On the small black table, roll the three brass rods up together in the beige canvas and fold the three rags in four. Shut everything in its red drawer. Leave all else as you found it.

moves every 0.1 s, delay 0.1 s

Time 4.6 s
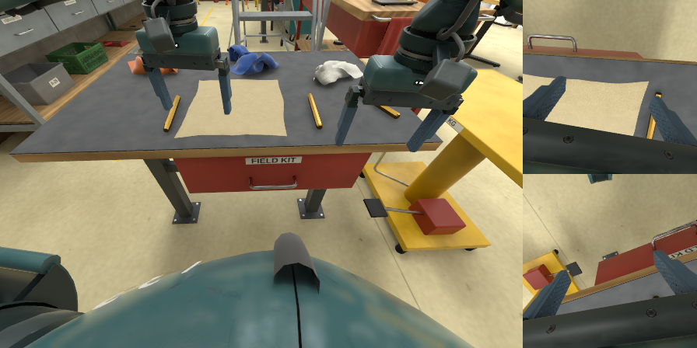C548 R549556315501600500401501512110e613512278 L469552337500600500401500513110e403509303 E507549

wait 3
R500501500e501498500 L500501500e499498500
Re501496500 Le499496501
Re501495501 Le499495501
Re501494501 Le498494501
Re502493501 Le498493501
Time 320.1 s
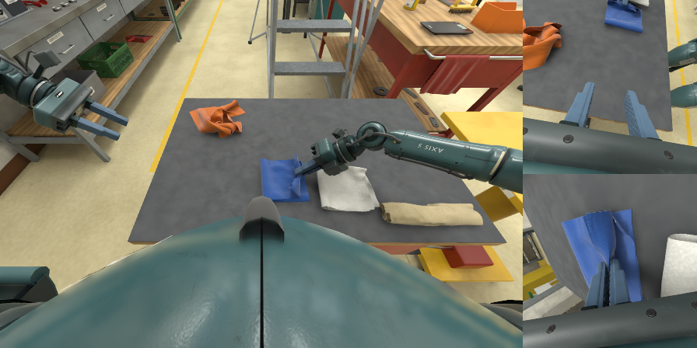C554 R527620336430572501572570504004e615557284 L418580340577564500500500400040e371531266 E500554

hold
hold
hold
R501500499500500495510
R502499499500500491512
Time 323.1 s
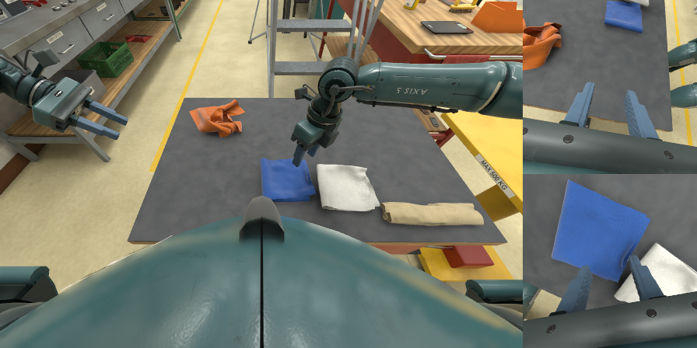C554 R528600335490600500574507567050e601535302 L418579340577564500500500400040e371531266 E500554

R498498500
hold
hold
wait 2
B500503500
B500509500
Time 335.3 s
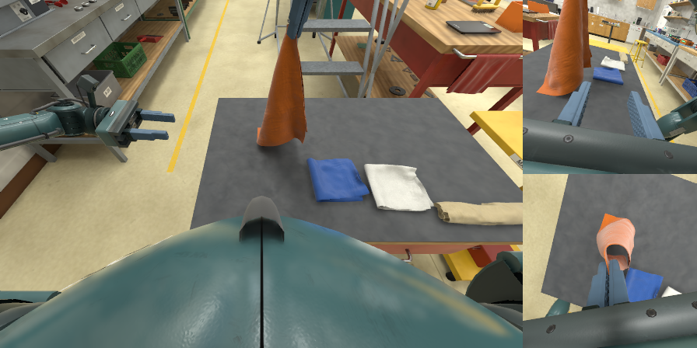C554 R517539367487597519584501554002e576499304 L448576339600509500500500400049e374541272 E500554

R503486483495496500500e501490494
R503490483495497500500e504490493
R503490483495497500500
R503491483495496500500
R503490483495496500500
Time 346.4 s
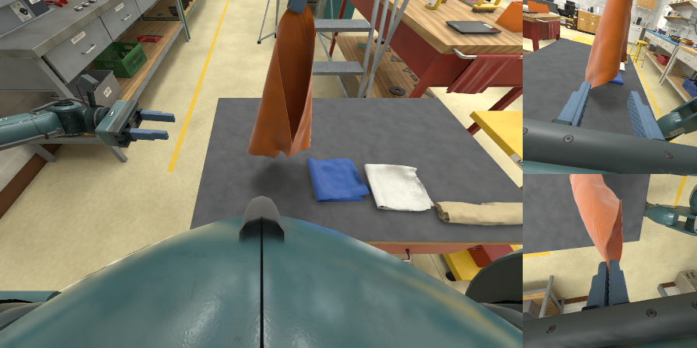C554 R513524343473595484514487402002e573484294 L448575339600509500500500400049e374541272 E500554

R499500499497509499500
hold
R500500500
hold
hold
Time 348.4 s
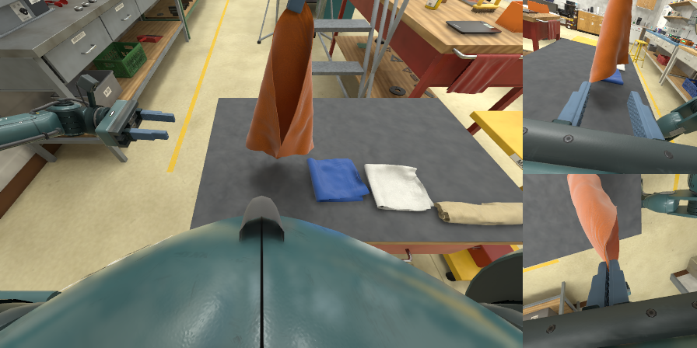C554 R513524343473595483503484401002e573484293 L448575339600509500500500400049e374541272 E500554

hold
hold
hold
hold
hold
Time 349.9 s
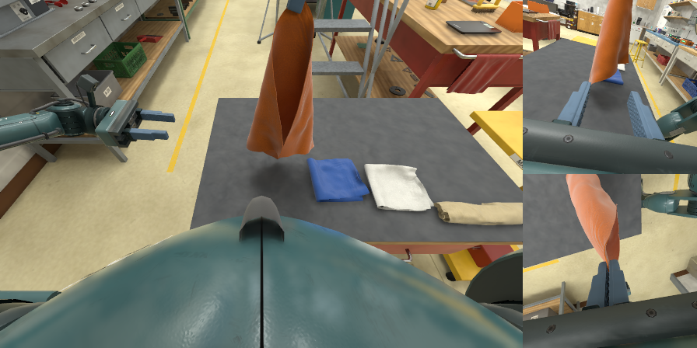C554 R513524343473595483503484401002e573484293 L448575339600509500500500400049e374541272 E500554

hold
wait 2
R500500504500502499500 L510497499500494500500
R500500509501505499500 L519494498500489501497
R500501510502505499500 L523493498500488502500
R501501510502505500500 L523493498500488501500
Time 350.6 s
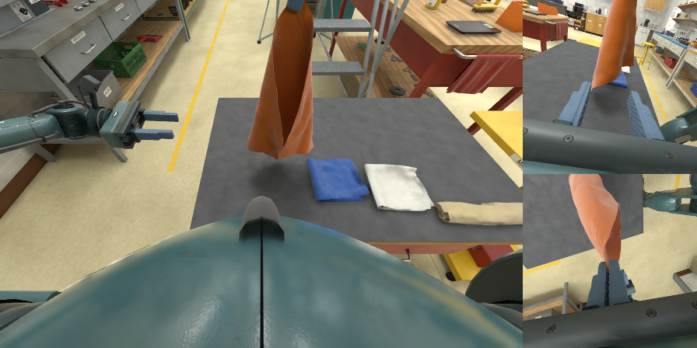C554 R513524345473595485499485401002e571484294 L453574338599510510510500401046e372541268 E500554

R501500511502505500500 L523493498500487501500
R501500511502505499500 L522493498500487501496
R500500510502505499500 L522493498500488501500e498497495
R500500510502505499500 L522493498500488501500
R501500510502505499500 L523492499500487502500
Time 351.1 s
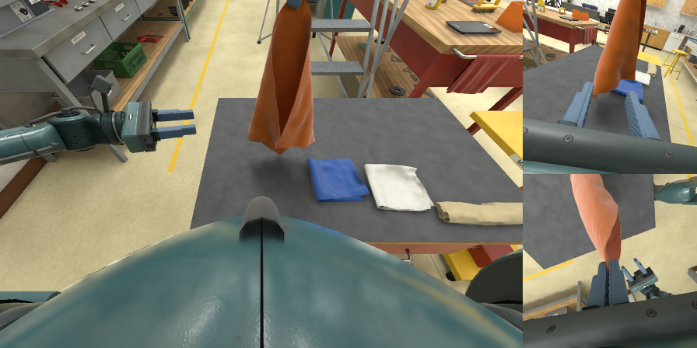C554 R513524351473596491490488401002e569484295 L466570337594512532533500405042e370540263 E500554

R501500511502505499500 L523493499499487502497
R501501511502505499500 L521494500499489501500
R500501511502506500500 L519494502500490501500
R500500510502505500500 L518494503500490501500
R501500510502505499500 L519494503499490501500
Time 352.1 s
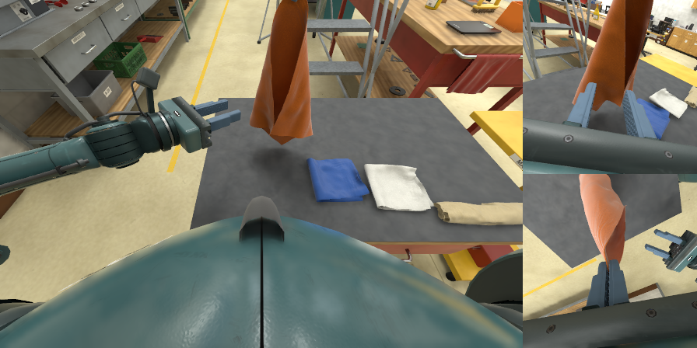C554 R514525362475597502473495404002e565486297 L486563339575517565565500424036e377557272 E500554

R500500509502505500500 L517493503499491500500
R501500506 L511495502499494500500
R500500502 L503499501500498500500
hold
hold
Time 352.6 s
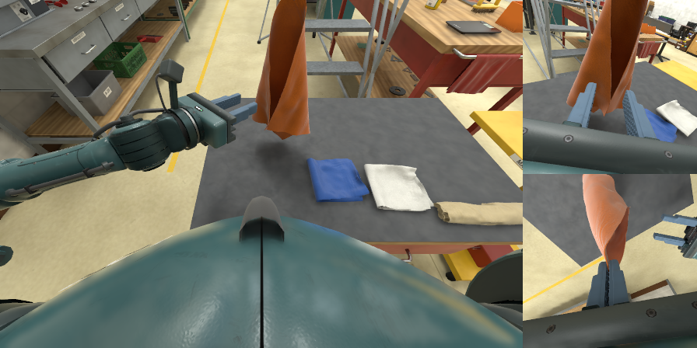C554 R514525365476597506467498406002e563486297 L493560340566517573574500433036e385563281 E500554

L500500500
hold
hold
hold
hold
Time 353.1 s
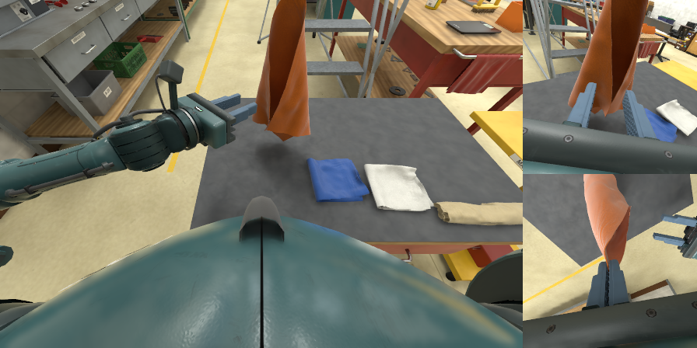C554 R514525365476597506467498406002e563486297 L493561340566517573574500433036e385563281 E500554

hold
hold
hold
hold
hold
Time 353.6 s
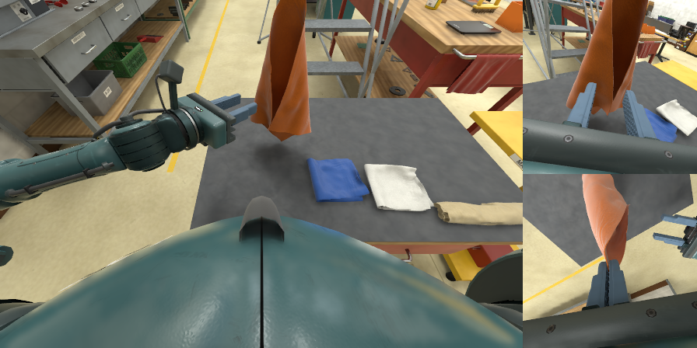C554 R514525365476597506467498406002e563486297 L493561340566517573574500433036e385563281 E500554

hold
hold
hold
hold
hold
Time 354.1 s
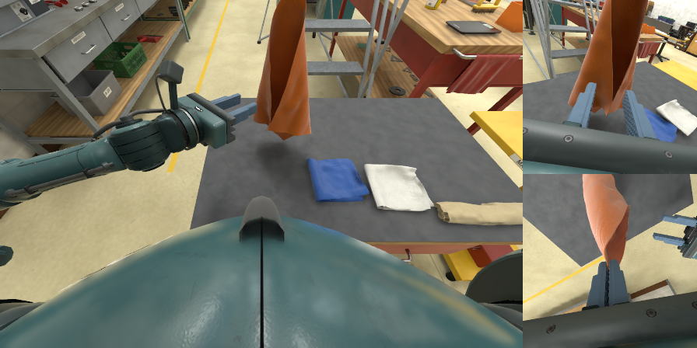C554 R514525365476597506467498406002e563486297 L493561340566517573574500433036e385563281 E500554

hold
hold
hold
hold
hold
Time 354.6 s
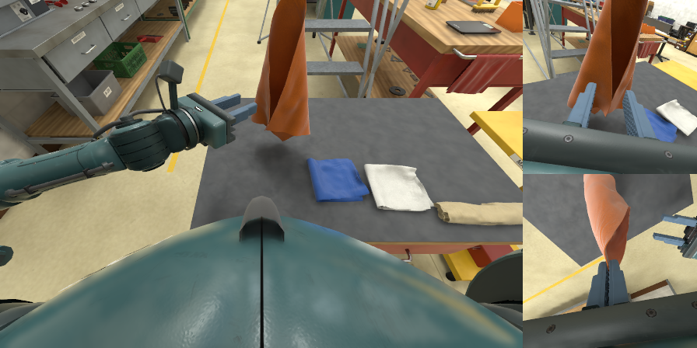C554 R514525365476597506467498406002e563486297 L493561340566517573574500433036e385563281 E500554

hold
hold
hold
hold
hold
L504500501500495500500
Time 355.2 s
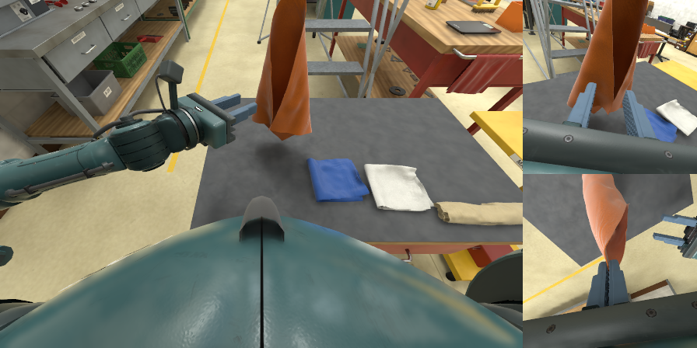C554 R514525365476597506467498406002e563486297 L493561340566517573574500433036e385563281 E500554

L508501501500490500500
L510501501500488500500
L509501502500487500500
L509500502500487500500
L509501502500487500500
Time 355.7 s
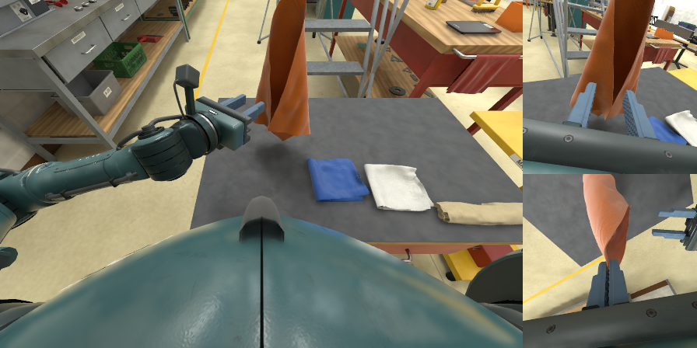C554 R514525365476597506467498406002e563486297 L497561341551517584586500448036e399573289 E500554

L508501503500488500500
L507500506500489501500
L506500507500490501500
L506501507499489500500
L506501507499489500500
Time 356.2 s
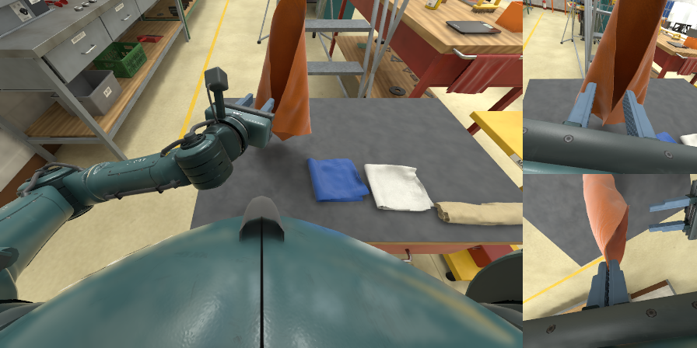C554 R514525365476597506467498406002e563486297 L501561343532518593595500468036e415578296 E500554

L506500507500490500500
L504501509500494500500
L503502512
L502501513
L502501512
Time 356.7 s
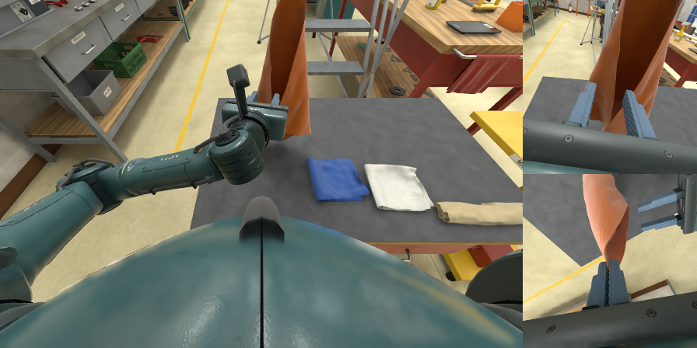C554 R514525365476597506467498406002e563486297 L503562349520519596598500479036e422578298 E500554

L502501512
L502501513
L502501513
L501502512
L501501507
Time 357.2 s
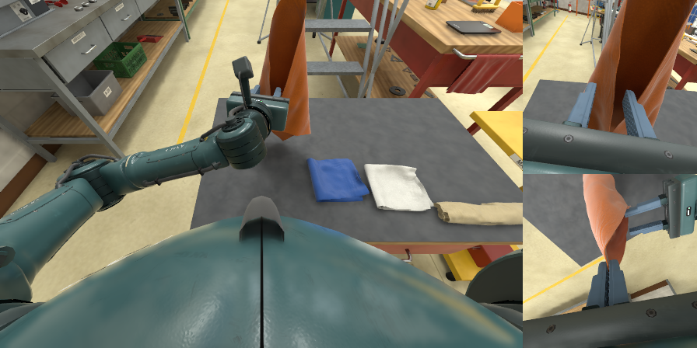C554 R514525365476597506467498406002e563486297 L504563355520519596598500479036e422577299 E500554

hold
hold
L500500499
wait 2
L499505499
L499509498
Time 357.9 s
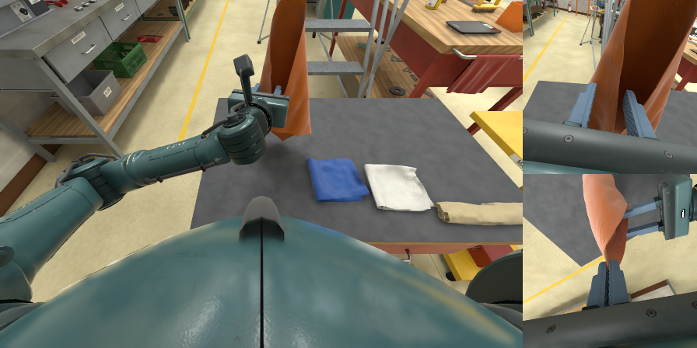C554 R514525365476597506467498406002e563486297 L504563357521519596598500479036e422577299 E500554

L499511497
L498511498500500500497
L498511498
L498511498
L498510497
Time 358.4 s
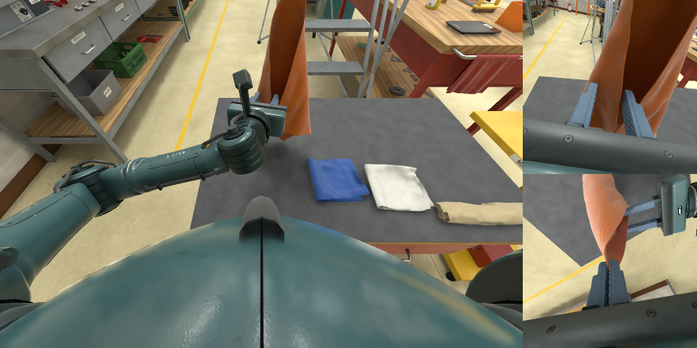C554 R514525365476597506467498406002e563486297 L503568356521519596598500479033e421579297 E500554

L498509498
L498508498
L498509498
L498509497
L498509497500500501497
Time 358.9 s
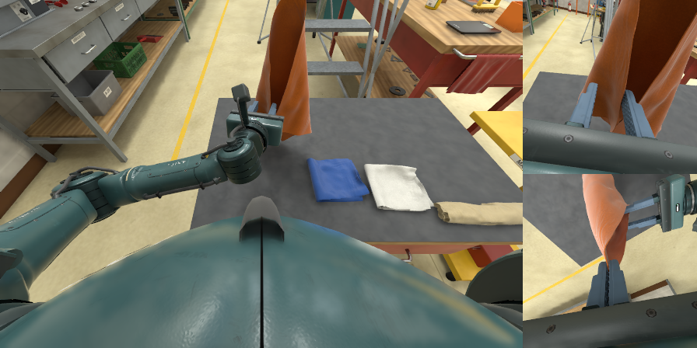C554 R514525365476597506467498406002e563486297 L502574354521519596598500479033e418582294 E500554

L497508497
L496508498500500500500
L496508498
L497508498
L497508498
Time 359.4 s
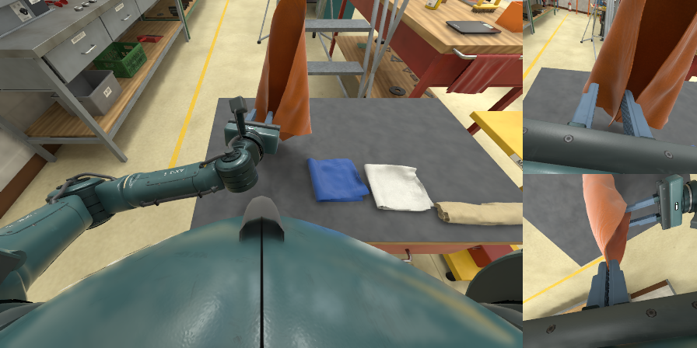C554 R514525365476597506467498406002e563486297 L501578353520519596598500479030e416584292 E500554

L497508498
L498505498
hold
L500500500
hold
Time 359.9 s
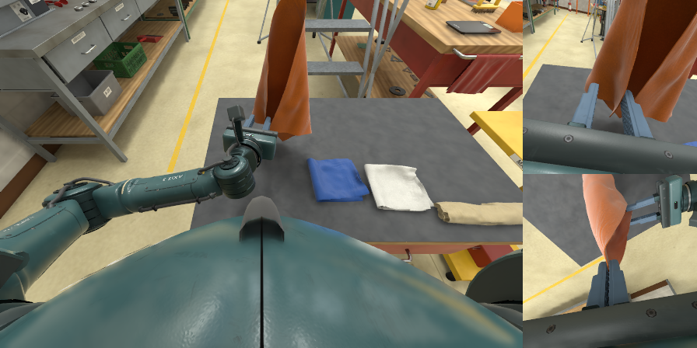C554 R514525365476597506467498406002e563486297 L500581352520519596598500479030e415584291 E500554

L500500501500500500497
L501502501
L503503501500500500496
L504504501
L504503501500500500495
L503502501
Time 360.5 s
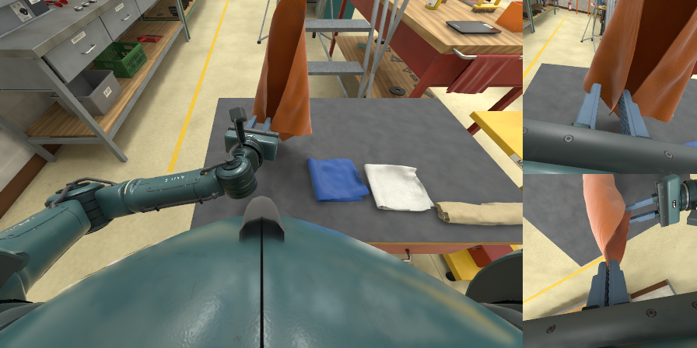C554 R514525365476597506467498406002e563486297 L501582353520519596598500479021e416585291 E500554

L503501500500500500494
L504501500
L504501500500500500494
hold
L502500499500500500497
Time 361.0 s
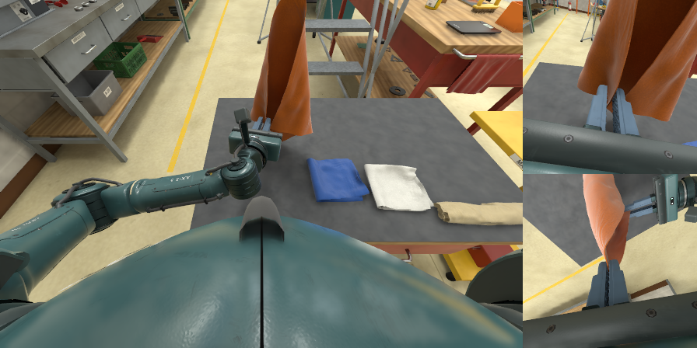C554 R514525365476597506467498406002e563486297 L503583353520519596598500479006e418585291 E500554

L502500499
L502500499
L502500500
L501500500500500500497
hold
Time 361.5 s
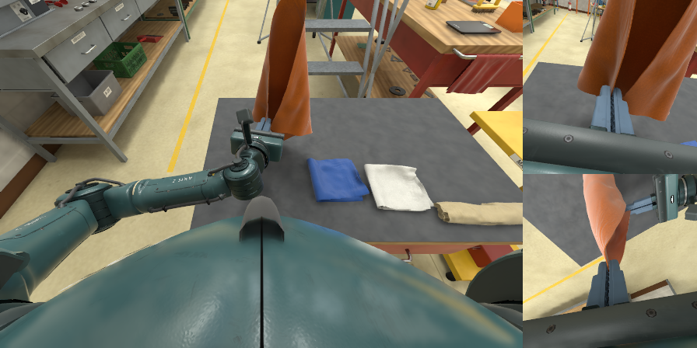C554 R514525365476597506467498406002e563486297 L504583352520519596598500479002e419586291 E500554

hold
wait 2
R500500500500499500500 L497500503500507500500
R500500500500498500500 L494501507500514500500
R500500500501498499500 L491500507500516500500
R500501499501498499500 L492500505500516500500
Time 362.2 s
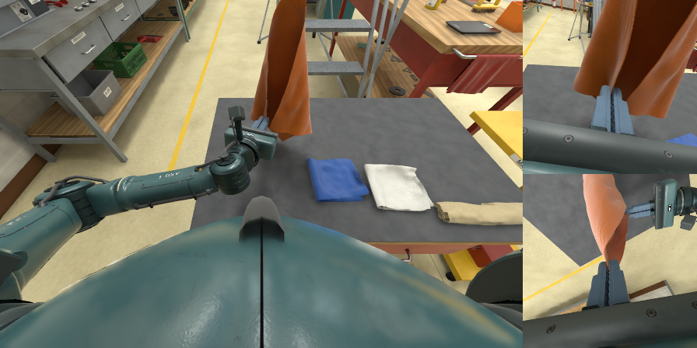C554 R514525365476597506469498405002e563487298 L502583354532519593594500467002e413583291 E500554

R501501497500497500500 L491499503500517500500
R501502496500497501500 L490500501499517500500
R502503495500497501500 L489499499499517500500
R502503494501498501500 L488499498500517500500
R502503494501498501500 L487498497500517500500
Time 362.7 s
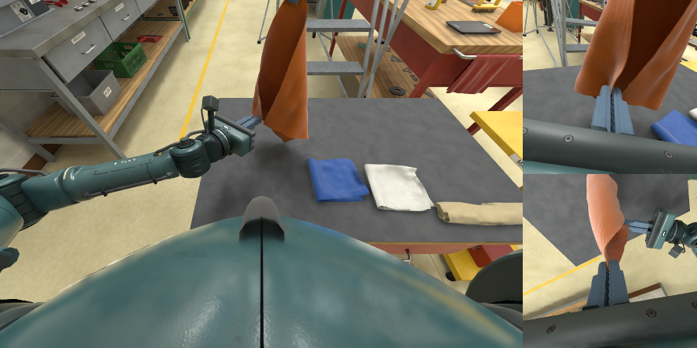C554 R515526363475597505474498404002e565486297 L497582355559519578580500440002e395572286 E500554

R502503493500497501500 L487498497500517500500
R503504493500497502500 L486497498500517500500
R503505492500497502500 L487497497499517500500
R503505491500498501500 L487496497499517500500
R503505491500498501500 L487495497500516500500
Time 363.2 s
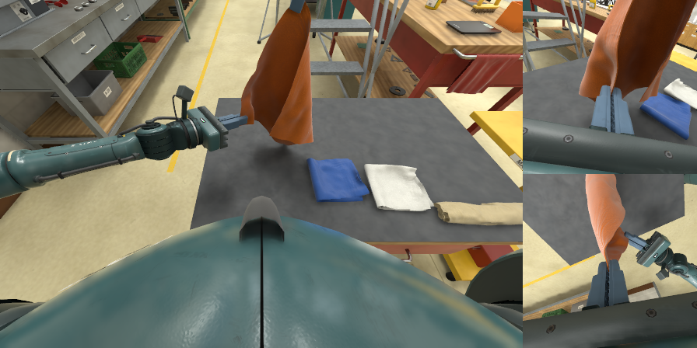C554 R516528359472596504479498402002e572485294 L489581353582519554555500416002e383555282 E500554

R503505491500497501500 L486494496500516500500
R503505491501497502500 L487494496500517500500
R504505490501497502500 L487493496499517502500
R504505490500498502500 L488493495498517505500
R504506490500497502500 L488492495498517508500
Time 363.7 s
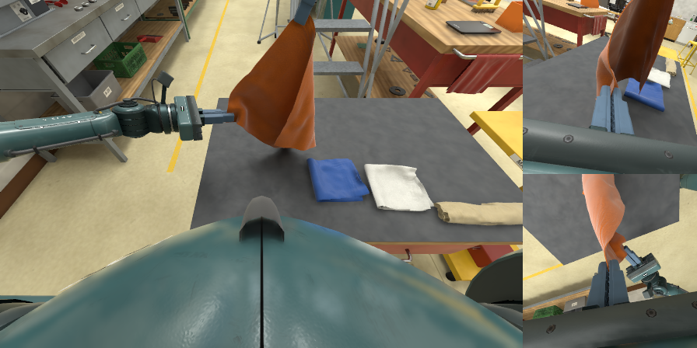C554 R518531354469595504484499401002e578484292 L482578351593521530530500405002e381545283 E500554

R503506490500497502500 L488492494498516509500
R504506489500497502500 L488491493498516510500
R503506489501497502500 L488490493499516510500
R504506489501498502500 L490490492499510510500
R504506489501498502500 L490489491500504510500e498478495
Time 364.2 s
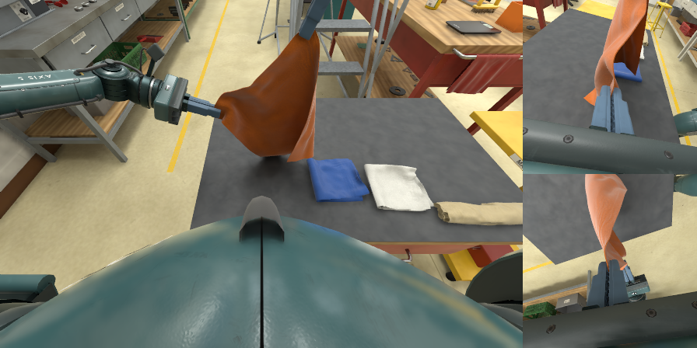C554 R519535348465594503489499401002e585485289 L475573348592538501501500400002e384533287 E500554

R504506489500497501500e510499493 L490488489500501509500e496477491
R503506489500497502500 L491488489500500509500
R503507489501497502500 L492488490500500509500
R504507489501497502500 L492488490500500510500
R504506489501497502500 L493488489500500510500
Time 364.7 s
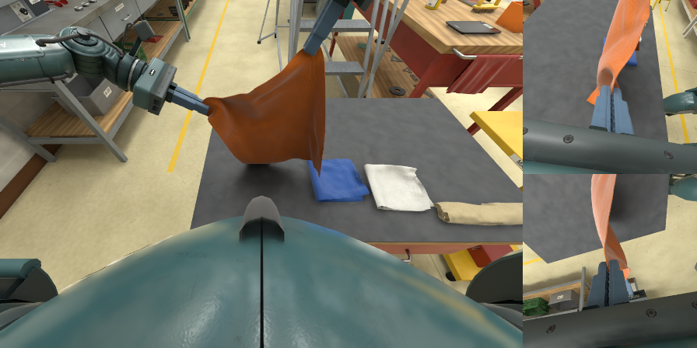C554 R522539342461592502494500400002e593486285 L470566342583556500500500400002e381520282 E500554

R504506490 L493487489500500509500
R504505490500498501500 L494487490499500509500
R503505490500497502500 L495487490499500510500
R503506490501497502500 L496487490500501510500
R503506490501497502500 L496487490500501509500
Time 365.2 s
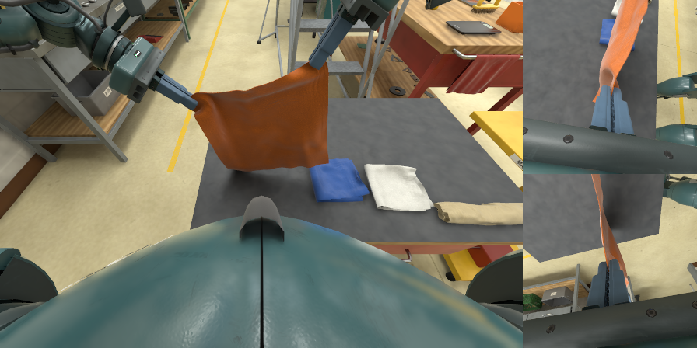C554 R523541337458591501498501400002e598487283 L467560337573569500501500400002e381512278 E500554

R503505491501497502500 L496487491500500509500e502490496
R503505492 L497487491500500510500e503490497
R504505492501498501500 L498488492500500510500
R503504492501497501500 L499488493500500509500
R503504493501497501500 L500489493500501509500
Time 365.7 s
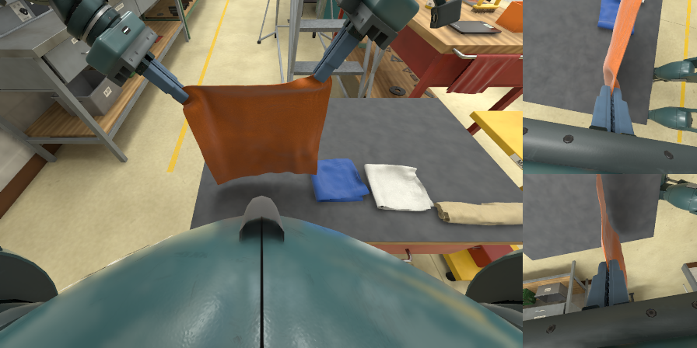C554 R525544332456590501503503400002e604490280 L465552332558582501501500400002e383504275 E500554

R502504493500497501500 L500490493499501510500
R502503494500498501500 L499491493499500510500
R502503494501498501500 L500491494500500509500
R502503495501497501500 L500492495500500509500
R502502496501497501500 L500494496500500509500
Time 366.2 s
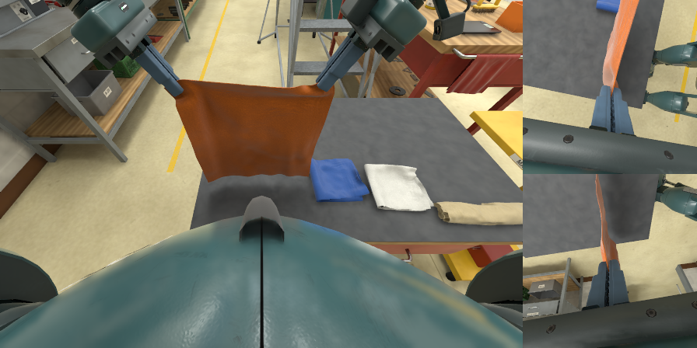C554 R526546329454589500507504400002e607491278 L465548328544590500500500400002e387497275 E500554

R501501498 L500496498500500506500
hold
hold
hold
hold
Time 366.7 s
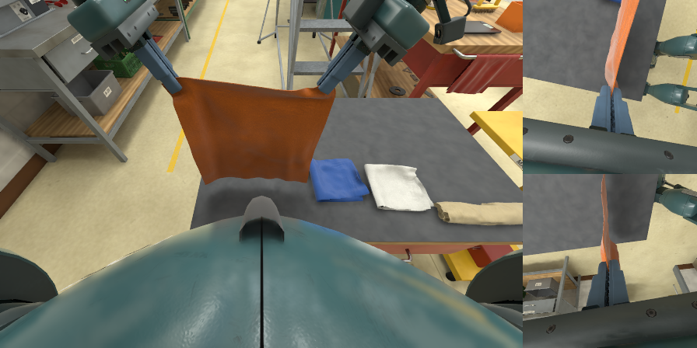C554 R526546328453588500509505401002e608492278 L465547328537593500500500400002e390494276 E500554

hold
hold
hold
hold
hold
